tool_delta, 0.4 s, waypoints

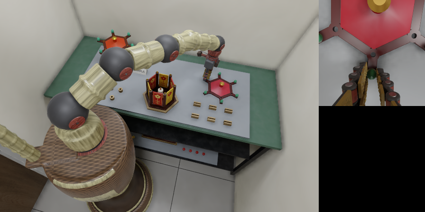R 322 995 860, -1 100 0, -49 0 -87, 15. Base. Camera 1039, 1 84 54, 100 -2 0

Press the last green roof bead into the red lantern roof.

R500500500500501501514 B500500500
